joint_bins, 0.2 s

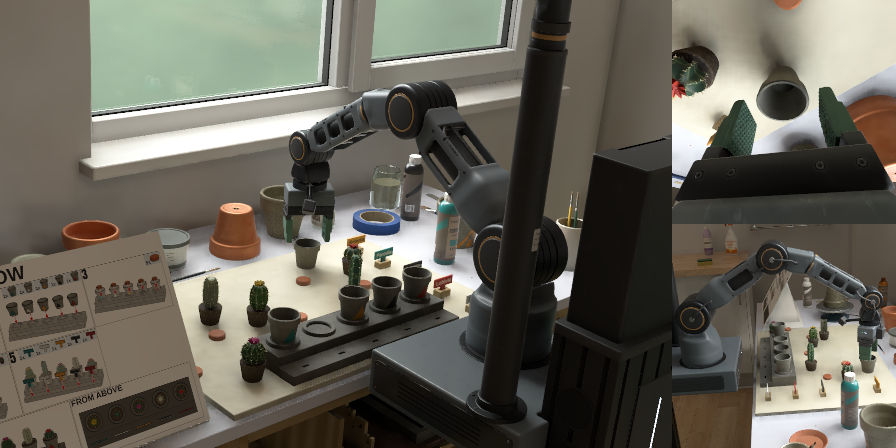R joints 3 50 72 0 58 -154, 625 -35 84, -1 0 -100, 49 87 -1, 68. Torso joints 434. Base. Camera -858 1238 846, 69 -63 -35, -65 -75 7

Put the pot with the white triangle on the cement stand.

129 131 128 128 124 127 184 128 128 128 128
